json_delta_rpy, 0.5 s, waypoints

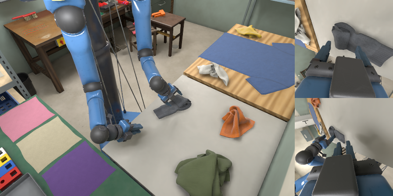R 391 -224 261, 21 80 -56, -14 -54 -83, 17. L 411 82 227, 19 53 -82, -28 -77 -57, 80. Base. Camera 780 -615 1047, -44 53 -72, 79 61 -3

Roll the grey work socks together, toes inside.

{"left": {"position": {"x": 7.2, "y": 28.4, "z": 7.5}, "rotation": {"roll": -33.0, "pitch": 11.1, "yaw": -2.9}}, "base": {"forward": 0.0, "left": -0.1, "turn_left": 0.0}}
